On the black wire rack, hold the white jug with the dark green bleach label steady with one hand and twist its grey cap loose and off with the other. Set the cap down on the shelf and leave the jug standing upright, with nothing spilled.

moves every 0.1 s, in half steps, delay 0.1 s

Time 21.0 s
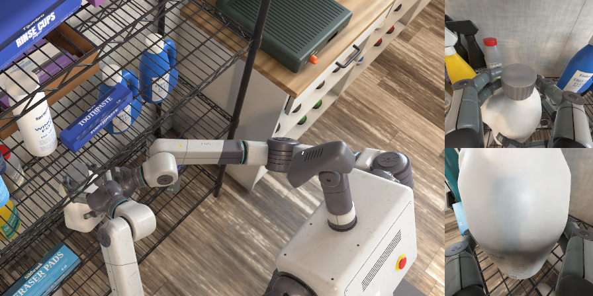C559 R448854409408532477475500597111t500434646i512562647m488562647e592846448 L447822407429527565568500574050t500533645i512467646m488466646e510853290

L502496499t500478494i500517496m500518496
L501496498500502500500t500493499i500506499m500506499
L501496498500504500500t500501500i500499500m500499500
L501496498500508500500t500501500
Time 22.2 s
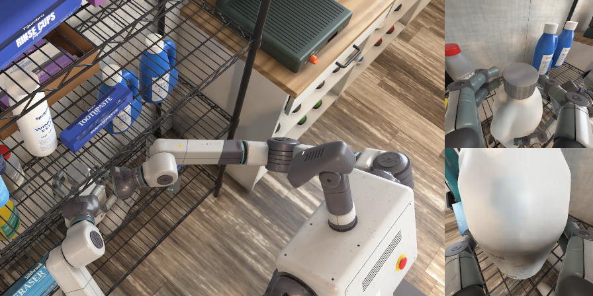C559 R448854409408532477476500597111t500434646i512562647m488562647e592846448 L446822406481528594598500520064t500541645i512460646m488460646e510851287

L495494503502566501500
L497494503502564501500
L498494501500556500500
L499496502499544502500
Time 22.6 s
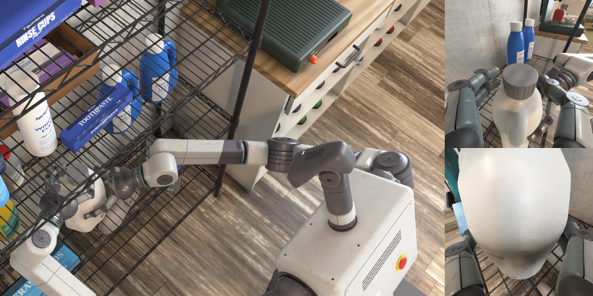C559 R448854409408532477476500597111t500434646i512562647m488562647e592846448 L445822407527527592596500472064t500541645i512460646m488460646e503847304

L502494501499526502500
hold
hold
L502496499t500498500i500502500m500502500
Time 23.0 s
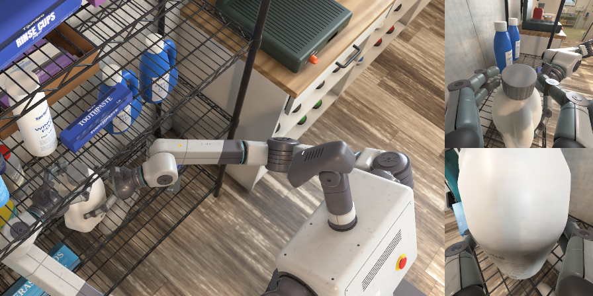C559 R448854409408532477476500597111t500434646i512562647m488562647e592846448 L445822407541527587590500457064t500541645i512460646m488460646e498840313

L502496499500498500500t500495500i500505500m500505500
hold
L502496499500498500500t500495500i500505500m500505500
L502496501500496500500t500495500i500505500m500505500
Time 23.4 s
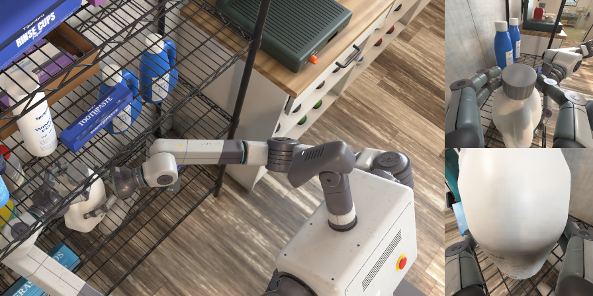C559 R448854409408532477476500597111t500434646i512562647m488562647e592846448 L445822406541527587591500458056t500537645i512464646m488464646e498840313

L504498501500494500500t500499500i500505500m500501500
L504498499500486500500t500499500i500501500
L507498498500474500500t500488498i500507499m500508499
L509498498500460500500t500477494i500516496m500517496e528544454
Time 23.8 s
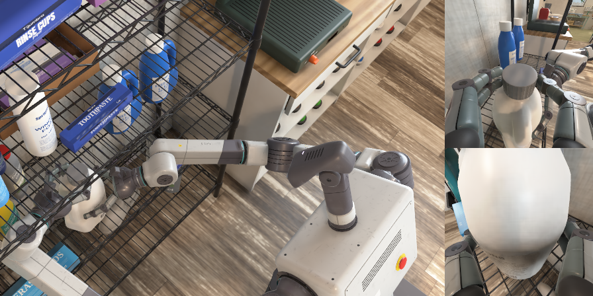C559 R448854409408532477476500597111t500434646i512562647m488562647e592846448 L445822406533527590594500465054t500537646i512466647m488465647e499842310

L509498498500452500500t500470490i500522494m500522494e533546445
L509498498500446500500t500471491e534540439
L508498500500446500500t500471491i500523495m500523495e530526440
L510498501500444500500e525512443
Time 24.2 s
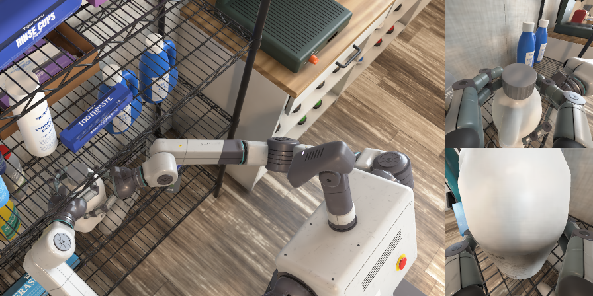C559 R448854409408532477475500597111t500434646i512562647m488562647e592846448 L446822406500528596600500500050t500534645i512467646m488467646e506851297

L510498501500444500500e517500447
L510498503500446500500e510490457
L510498503500448500500e502490478
L511498505500446500500e501502502
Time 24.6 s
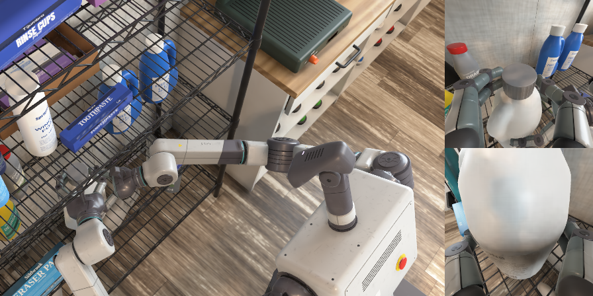C559 R448854409408532477475500597111t500434646i512562647m488562647e592846448 L446822406462528588592500539050t500534645i512467647m488467646e510851285

L509498505500448500500e501520532
L507498504501452498500e501528546
L505498504501460498500
L504496501500476500500
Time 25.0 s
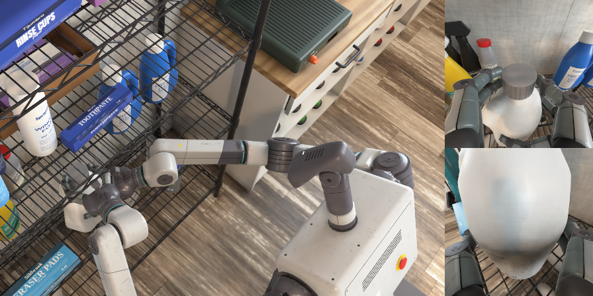C559 R448854409408532477475500597111t500434646i512562647m488562647e592846448 L447822407434527570572500569050t500534645i512467647m488467647e511854288

hold
hold
hold
Lt500485497i500512498m500512498
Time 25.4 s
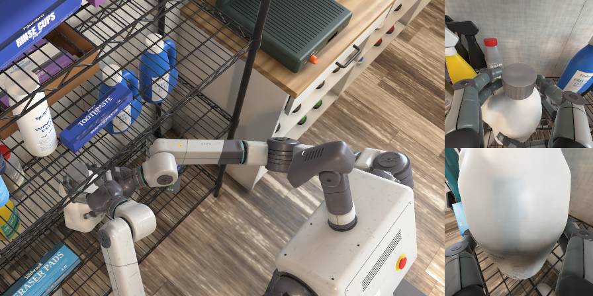C559 R448854409408532477475500597111t500434646i512562647m488562647e592846448 L447822407429527565568500574050t500534645i512467647m488467647e511855292

L502496501500502500500t500501500i500501500m500501500
L502496501500506500500i500499500m500499500
L500498500500508500500t500501500i500498500m500498500
L501498498500518500500t500501500i500498500m500498500
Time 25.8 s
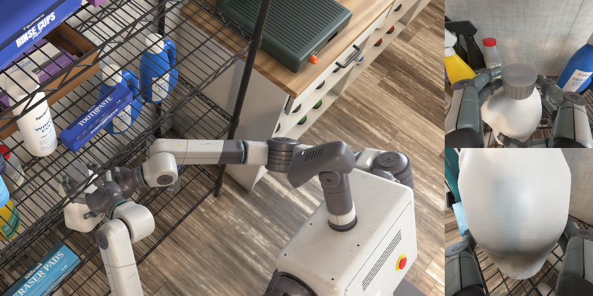C559 R448854409408532477476500597111t500434646i512562647m488562647e592846448 L447822407431527567569500572054t500537645i512465647m488465647e511855291

L499498498500532500500t500502500i500498500m500498500
L499496498500546500500t500505500i500495500m500496500e500484471
L495496496500556500500t500504500e504500495
L493496496500562500500e499508518
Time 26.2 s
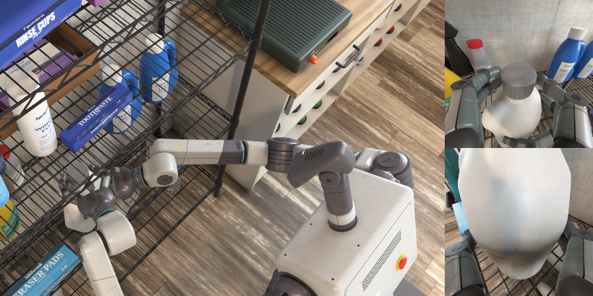C559 R448854409408532477476500597111t500434646i512562647m488562647e592846448 L447822407451528582586500551061t500540645i512462647m488462647e511851284

L493496496502564501500e490508541
L494494498502566501500e480504563
L496494501502566501500
L497494503502566501500
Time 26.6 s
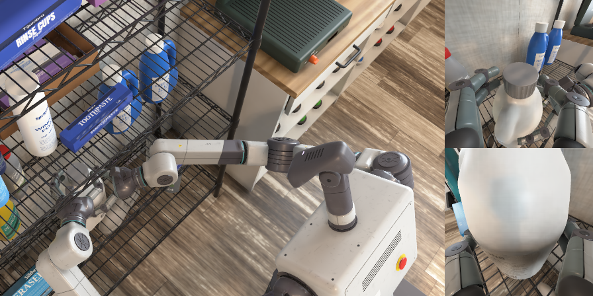C559 R448854409408532477476500597111t500434646i512562647m488562647e592846448 L445822406494528596600500507064t500541645i512460647m488460647e509852291

L496494501502564501500
L498494501500554500500
L499496502499542502500
L502496501499524502500
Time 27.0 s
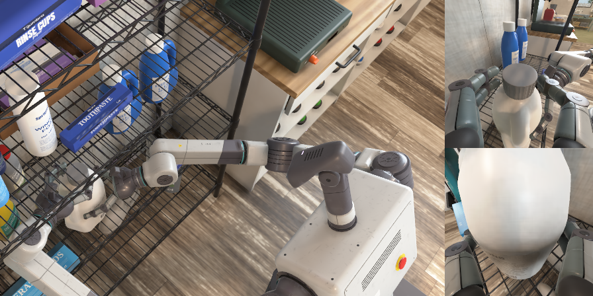C559 R448854409408532477476500597111t500434646i512562647m488562647e592846448 L445822406534527590593500464064t500541645i512460647m488460647e500844307

hold
hold
hold
Lt500498500i500502499m500502500
Lt500495501i500505500m500505500
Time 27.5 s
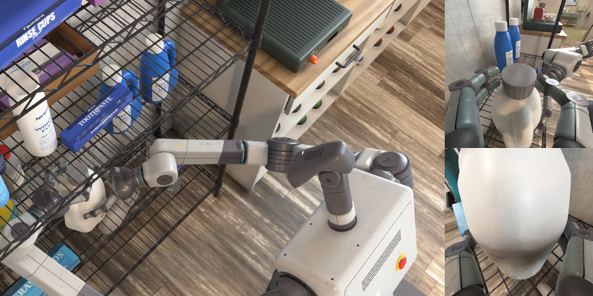C559 R448854409408532477476500597111t500434646i512562647m488562647e592846448 L445822406541527587591500458064t500541645i512460647m488460647e498840312

Lt500495500i500505500
Lt500495500i500505500m500505500
L504496499500498500500t500495500i500505500m500505500
L504496499500494500500t500499500i500501500m500505500
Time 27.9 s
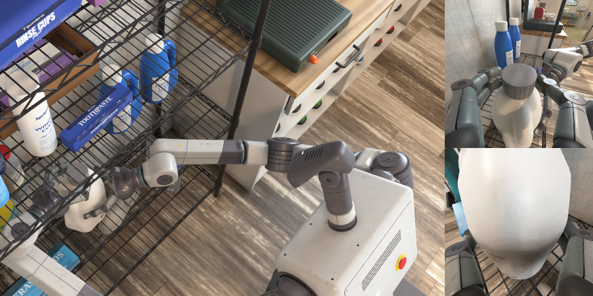C559 R448854409408532477476500597111t500434646i512562647m488562647e592846448 L445822406540527587591500458055t500537645i512464647m488465647e498840312

L504496499500484500500t500490498i500508499m500507499
L506496500500474500500t500480495i500516497m500516497
L507496498500460500500t500471491i500523494m500522494
L509496496500450500500
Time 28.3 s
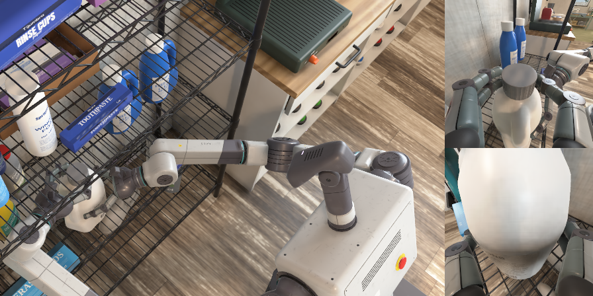C559 R448854409408532477476500597111t500434646i512562647m488562647e592846448 L445822407531528591595500468051t500535645i512466647m488466647e500844307

L509496496500448500500t500471491i500523494m500523494e534536439
L509496498500448500500e530526446
L509494498500444500500
L511494499500444500500
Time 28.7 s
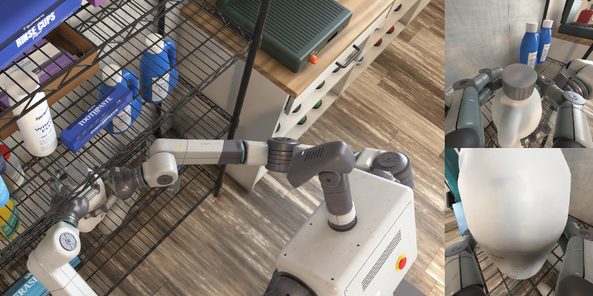C559 R448854409408532477475500597111t500434646i512562647m488562647e592846448 L446822406495528596600500505050t500534645i512467647m488467647e507851293

Rt500527503i500473501m500470501 L510494501500448500500
L510494503500446500500e503488476
L512494503502448501500e500504506
L510494503502448501500e499520531
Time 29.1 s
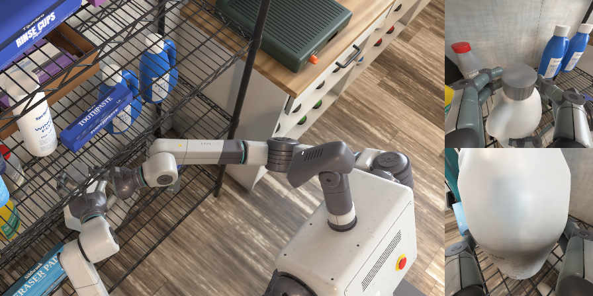C559 R448854409408532477475500597111t500434646i512562647m488561647e592846448 L446822407458528586590501544050t500534645i512467647m488467647e510848282

L508494502500452500500
L506492502501460498500
L504492501501478498500
hold
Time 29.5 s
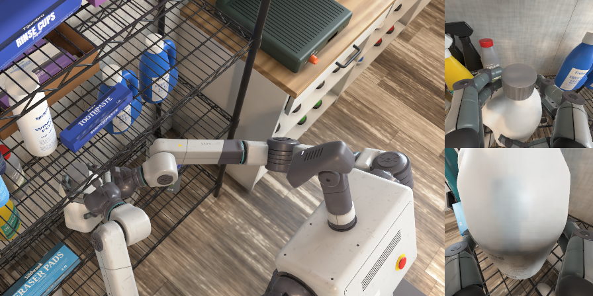C559 R448854409408532477475500597111t500433645i512562647m488561647e592846448 L447821407432527568570500571050t500534645i512467647m488467647e510852289

L502496499500498500500
hold
hold
Rt500520504i500481502m500478502 L502490501
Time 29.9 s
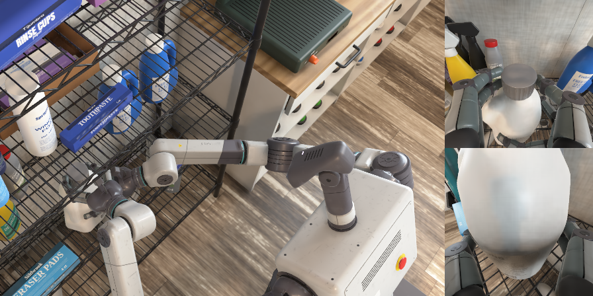C559 R448854409408532477476500597111t500433645i512562647m488561647e592846448 L447821407429527565568500574050t500534645i512467647m488467647e510853290

Rt500507502i500494501m500493501 L502482501
Rt500499500i500501500m500501500 L502474501
Rt500499500i500501500m500501500 L502470501
Rt500499500i500501500m500501500 L502468501
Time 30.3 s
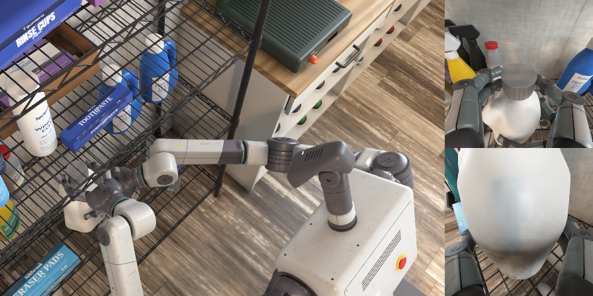C559 R448854409408532477475500597113t500432645i512563647m488562647e592846448 L447819407429527565568500574050t500534645i512467647m488467647e508852291

Rt500499500i500502500m500502500 L502470501
Rt500496500i500506500m500506500 L502476501
Rt500492499i500512499m500512499 L503484503
R514494502t500487495i500515495m500516495 L509488511500502500500
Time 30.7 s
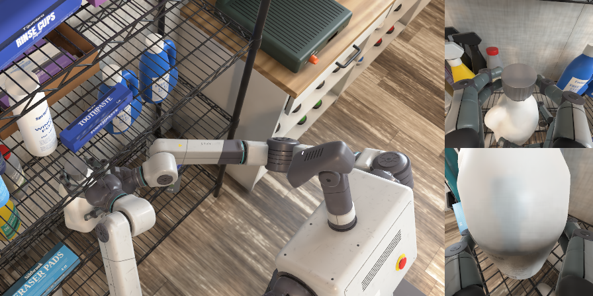C559 R448854409408532477476500597121t500428645i512567647m488566647e592846448 L447813407429527565568500574050t500534645i512467647m488467647e506850293

R526494503t500485492i500517492m500517492 L514490523
R540494507i500512492m500512492 L520494533499504502500
R549496510t500494496 L521496537499506502500
R561496513 L524496548500508500500
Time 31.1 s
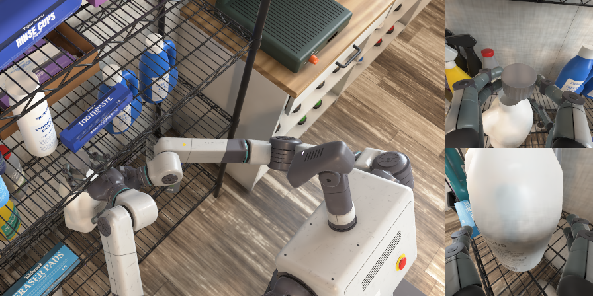C559 R452854410408532477476500597126t500413638i512585640m488584640e596848451 L448812411430527566569500572050t500534645i512467647m488467647e505850297

R575494515m500502499 L530498563500510500500e500510556
R586490519500498500500 L538502578501512502500
R596486519 L545510582501514502500
R598484520499496502500 L545538561500516500500
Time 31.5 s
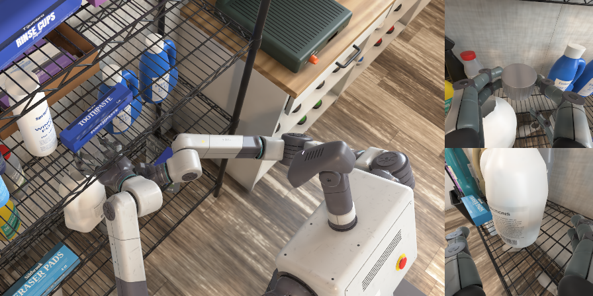C559 R465854413408532477476500597126t500411636i512588638m488588638e608854459 L453812422434527570573500568050t500534645i512467647m488467647e505851307

R596480519499494502500 L543566531500518500500
R594476521499492502500 L537584502500518500500
R596474521499492502500 L537592488498516499500
R594476521499492502500e578498539 L534592483498514499500e531526444
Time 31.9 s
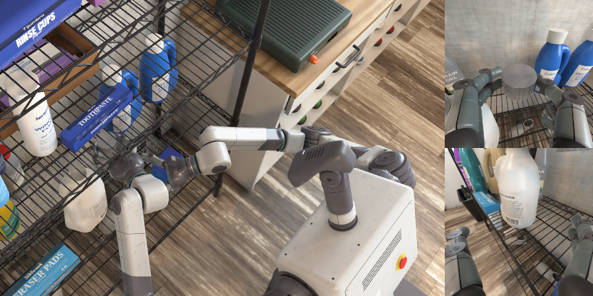C559 R488850419409531474472500596126t500411637i512588637m488588638e625858470 L463826433444527579582500558050t500534645i512467647m488467647e508856306

R594476521499492502500 L532594482499514498500e530522446
R594476521498492501500 L532594482499514498500e527516450
R592474520498492501500 L532592482496514499500
R584476518499492502500 L532598482496512499500
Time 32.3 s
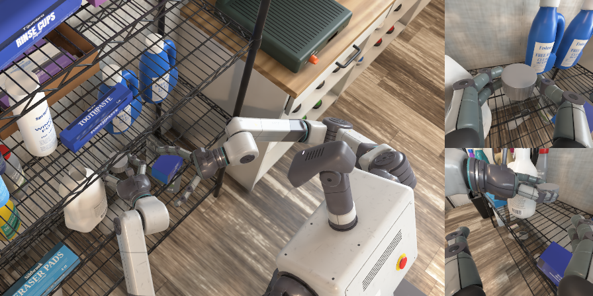C559 R508845423410530469467500595126t500411637i512588637m488588638e642856478 L470846430453528584587500549050t500534645i512467647m488467647e515860293

R569480514499494502500 L530590484498510499500
R555484512500494500500 L522584488498508499500
R539490509500496500500 L512566493498506499500
R520492504 L507546498
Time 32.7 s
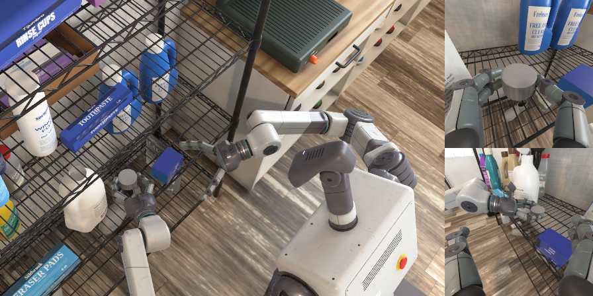C559 R523842427411529465463500593126t500411637i512588637m488588638e658851484 L476866427460530586591501542050t500534645i512467647m488467647e520861284

L502534499
L502522499
L502514499
hold
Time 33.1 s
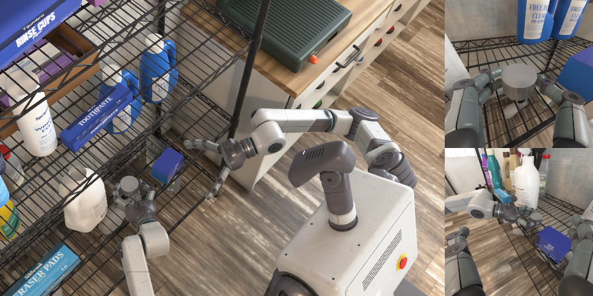C559 R526841427411529464463500593126t500411637i512588637m488588638e660850484 L477875426461531587591500541050t500534645i512467647m488467647e521862283

hold
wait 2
R500498500
R498498499
hold
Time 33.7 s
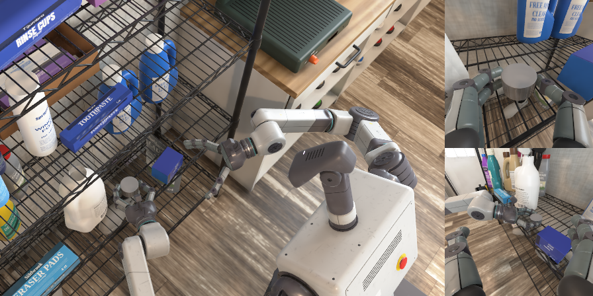C559 R525841427411529464463500593126t500411637i512588637m488588638e660850484 L477876426461531587591500541050t500534645i512467647m488467647e521863283

hold
hold
L500498500500498500500t500485497i500512498m500512498
Lt500501500i500501500m500501500
Li500499500m500499500
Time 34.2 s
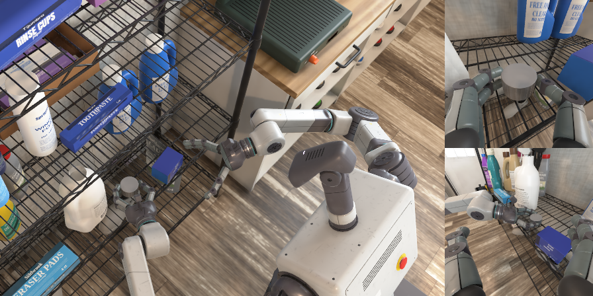C559 R525841427411529464463500593126t500411637i512588637m488588638e660850484 L477876426461531587591500541050t500534645i512467647m488467647e522863284

Lt500501500i500498500m500498500
L502496499500498500500t500501500i500498500m500498500
Lt500502500i500497500m500497500
Lt500508500i500492500m500492500
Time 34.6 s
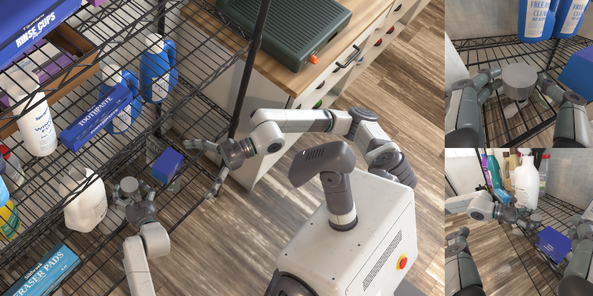C559 R525841427411529464463500593126t500411637i512588637m488588638e660850484 L477876426460531586591500542055t500537645i512464647m488464647e522864284

L502494499t500510500i500490500m500490500
L506488493
L509482484
L512474472
